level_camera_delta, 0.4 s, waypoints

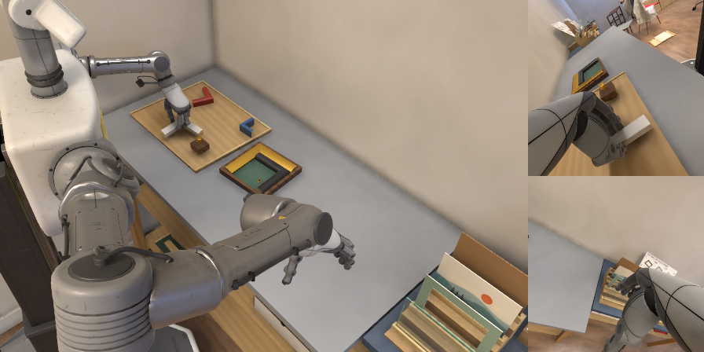R 109 817 597, 0 100 0, 91 0 42, 104, tips 9 -10 133, 25 112 135, 6 113 135, -11 113 131. L -302 1143 1460, -10 99 9, -75 -14 65, 19, tips 15 -31 134, 26 -66 135, 6 -67 135, -11 -43 66. Base. Camera 1194, 1 69 72, 100 -1 0

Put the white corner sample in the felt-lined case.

R500500500500500500500i500500500m500500500 L539442471499500500486t502478493i498512496m499510495r500498495 B500500500
